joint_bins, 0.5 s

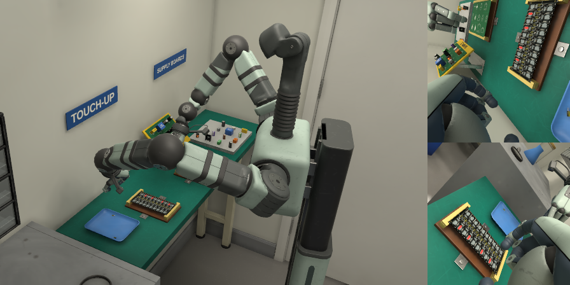R joints 145 22 -6 123 -30 -18 -82, 416 -152 121, 3 10 -99, 26 96 10, 25, tips 13 13 90, 13 66 91, 5 36 62, -8 34 55. L joints 120 17 35 83 -1 -37 -118, 568 44 122, 39 -10 -92, 39 92 6, 25, tips 14 -14 91, 13 -65 92, 5 -37 62, -8 -34 55. Torso joints 689. Base. Camera 89 1257 1049, 11 -86 -49, -98 -18 8

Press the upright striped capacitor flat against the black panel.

128 128 128 128 128 128 128 81 128 128 128 128 128 128 128 128 128 128 128 128 129 128 128 129 128 128 128 79 128 128 128 128 128 128 128 128 128 128 128 128 128 128 128 128
